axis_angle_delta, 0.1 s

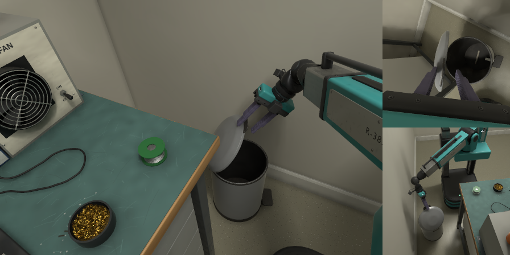R 487 -440 551, 52 24 -82, -76 -32 -57, 53. Camera 282 174 1192, 43 -57 -70, -86 -50 -11

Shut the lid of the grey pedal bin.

position: -2.1 -1.0 -2.9; rotation: 0.59 -0.65 0.49 1.0; gripper: 8.2
